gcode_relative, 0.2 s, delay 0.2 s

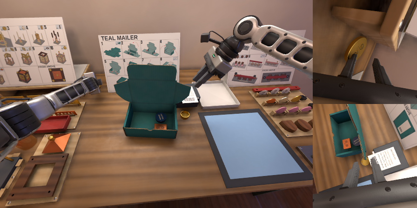R 526 -134 1027, -1 48 -88, 100 0 -2, 29. L 702 396 863, 78 33 -53, 49 21 84, 40. Base. Head 3 48. Camera 119 4 1338, 67 4 -74, 5 -100 0

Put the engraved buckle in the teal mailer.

T2 G91 G1 X-13.6 Y-5.3 Z-0.1 A0.0 B0.0 C-1.2 S40.4
